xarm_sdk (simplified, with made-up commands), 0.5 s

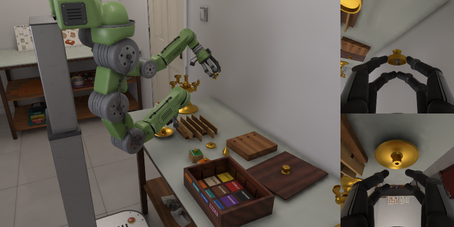R 345 102 848, -8 67 -74, -99 -12 0, 35, tips 18 -25 147, 18 25 147, -18 25 147, -18 -26 147. L 716 203 1022, 47 -48 -74, 72 69 0, 36, tips 18 25 146, 18 -27 146, -18 -8 141, -18 6 141. Base. Camera -123 -1127 1495, 35 84 -42, 92 -40 -2
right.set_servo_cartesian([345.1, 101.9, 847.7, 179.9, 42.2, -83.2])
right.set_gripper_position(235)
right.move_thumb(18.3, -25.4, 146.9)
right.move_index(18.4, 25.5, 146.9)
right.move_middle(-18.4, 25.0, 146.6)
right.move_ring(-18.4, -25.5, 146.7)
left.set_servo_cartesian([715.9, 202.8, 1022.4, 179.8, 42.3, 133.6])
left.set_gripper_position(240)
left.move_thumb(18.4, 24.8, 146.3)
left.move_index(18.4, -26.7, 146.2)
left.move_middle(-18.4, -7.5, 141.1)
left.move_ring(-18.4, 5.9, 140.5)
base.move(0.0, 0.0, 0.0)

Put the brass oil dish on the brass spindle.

right.set_servo_cartesian([345.1, 102.4, 847.8, 179.9, 42.2, -83.2])
right.set_gripper_position(237)
right.move_thumb(18.3, -25.6, 147.0)
right.move_index(18.4, 26.0, 147.1)
right.move_middle(-18.4, 25.3, 146.7)
right.move_ring(-18.4, -25.1, 146.9)
left.set_servo_cartesian([692.5, 310.9, 1014.5, 179.4, 41.8, 118.7])
left.set_gripper_position(140)
left.move_thumb(18.4, 9.0, 141.3)
left.move_index(18.4, -3.3, 138.9)
left.move_middle(-18.4, -5.4, 140.3)
left.move_ring(-18.4, 2.8, 139.0)
base.move(0.0, 0.2, 0.0)
